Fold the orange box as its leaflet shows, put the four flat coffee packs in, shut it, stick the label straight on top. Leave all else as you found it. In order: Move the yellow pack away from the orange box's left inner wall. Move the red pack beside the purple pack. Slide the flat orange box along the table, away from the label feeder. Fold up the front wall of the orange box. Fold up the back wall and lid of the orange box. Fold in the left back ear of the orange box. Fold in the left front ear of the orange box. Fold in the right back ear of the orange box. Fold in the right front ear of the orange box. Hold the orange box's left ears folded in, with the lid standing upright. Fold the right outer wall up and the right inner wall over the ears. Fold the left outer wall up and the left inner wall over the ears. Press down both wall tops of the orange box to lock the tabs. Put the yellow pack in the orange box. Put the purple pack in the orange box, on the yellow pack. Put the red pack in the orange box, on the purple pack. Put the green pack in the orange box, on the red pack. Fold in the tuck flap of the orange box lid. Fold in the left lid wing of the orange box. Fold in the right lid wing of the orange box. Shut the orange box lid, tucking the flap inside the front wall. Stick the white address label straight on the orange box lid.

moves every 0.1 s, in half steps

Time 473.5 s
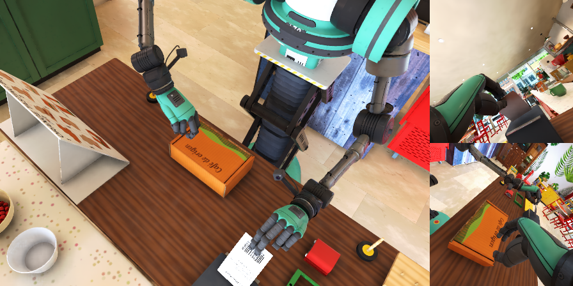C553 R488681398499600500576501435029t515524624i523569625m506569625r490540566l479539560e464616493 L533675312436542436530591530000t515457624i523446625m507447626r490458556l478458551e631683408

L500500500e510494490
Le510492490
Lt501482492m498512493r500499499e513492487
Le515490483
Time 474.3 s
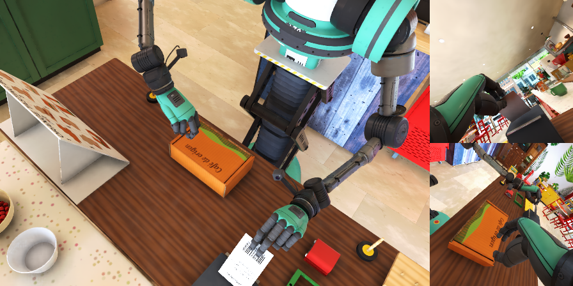C553 R488681398499600500576501435029t515524624i523569625m506569625r490540566l479539560e464616493 L533675312436542436530591530000t515457624i523446625m504448625r490457556l478458551e638678401

L500500500e535456450
Le533446444
Le529440443
L502498499e523438445
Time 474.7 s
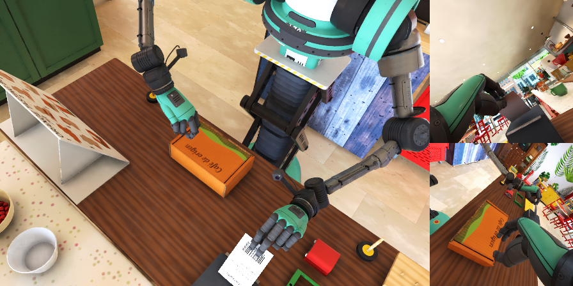C553 R488681398499600500576501435029t515524624i523569625m506569625r490540566l479539560e464616493 L533676312436542436530591530000t515457624i523446625m504448625r490457556l478458551e644668391

Le515438448
Le509440453
Le504442456
L500498500t500482492e499448463
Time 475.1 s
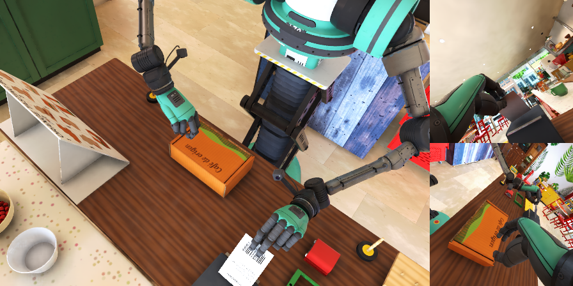C553 R488681398499600500576501435029t515524624i523569625m506569625r490540566l479539560e464616493 L533676312436542436530591530000t515457624i523446625m504448625r490457556l478458551e647656381

Le497466477
hold
hold
hold
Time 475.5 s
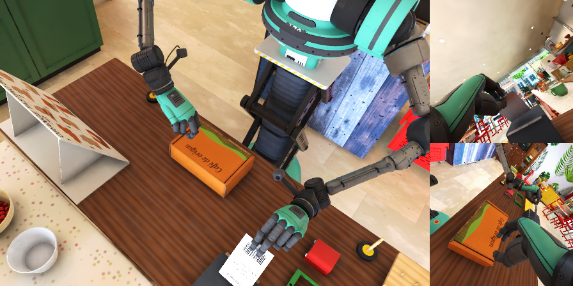C553 R488681398499600500576501435029t515524624i523569625m506569625r490540566l479539560e464616493 L533676312436543436530590530000t514457624i523446625m504448625r490457556l478458551e646651378

L501496544498500501500
L504494588
L505494615498500501500
L506492614497498502500
